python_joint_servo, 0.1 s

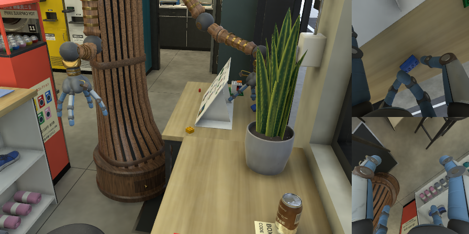R joints 21 -4 16 109 5 -100 99, 444 -500 898, 12 0 -99, -70 -71 -8, 195, tips 0 -110 179, 109 0 179, 0 109 179, -109 0 179. L joints 31 34 -37 50 18 -78 -38, 741 412 812, 3 4 -100, -81 58 0, 80, tips 0 50 179, 153 0 151, 0 -50 179, 26 0 138. Torso joints 584. Base. Camera 1656 -921 1487, -70 56 -45, 63 78 0
right.servo_j([0.369, -0.078, 0.282, 1.910, 0.095, -1.738, 1.722])
right.gripper.move(0.195)
right.move_thumb(0.000, -0.110, 0.179)
right.move_index(0.109, 0.000, 0.179)
right.move_middle(0.000, 0.109, 0.179)
right.move_ring(-0.109, 0.000, 0.179)
left.servo_j([0.545, 0.599, -0.649, 0.877, 0.311, -1.353, -0.666])
left.gripper.move(0.080)
left.move_thumb(0.000, 0.050, 0.179)
left.move_index(0.153, 0.000, 0.151)
left.move_middle(0.000, -0.050, 0.179)
left.move_ring(0.026, 0.000, 0.138)
torso.move(0.584)
base.move(0.000, 0.000, 0.000)

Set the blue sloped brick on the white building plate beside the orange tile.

left.servo_j([0.524, 0.609, -0.643, 0.810, 0.317, -1.295, -0.672])
left.move_index(0.154, 0.000, 0.150)
left.move_middle(0.000, -0.050, 0.178)
left.move_ring(0.027, 0.000, 0.133)
